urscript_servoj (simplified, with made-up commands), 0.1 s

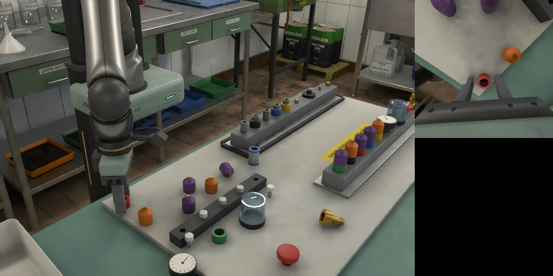R joints 39 42 3 92 -2 46 -81, 492 -343 29, 1 0 -100, 71 -71 0, 45. Torso joints 529. Camera 1079 -722 542, -59 65 -48, 74 68 0
servoj([0.6887, 0.7336, 0.0535, 1.6100, -0.0416, 0.7972, -1.4051])
rq_move(151)
set_torso([0.529])

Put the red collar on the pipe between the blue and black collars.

rq_move(244)
